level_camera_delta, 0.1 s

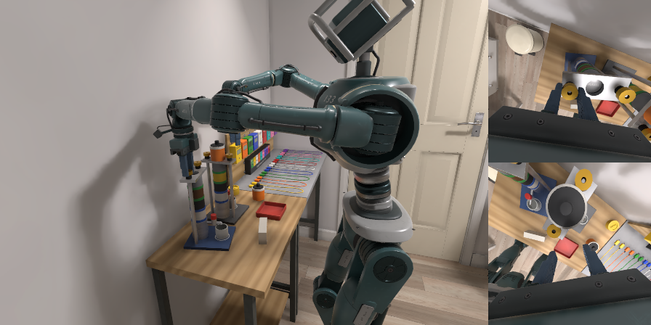R -51 266 1101, 0 100 0, -39 -1 92, 50. L -206 309 881, 0 100 0, 28 0 96, 28. Base. Camera 608, -2 31 95, 100 5 0

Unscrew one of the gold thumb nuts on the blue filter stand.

R500500500 L501500499499442499489 B500500500
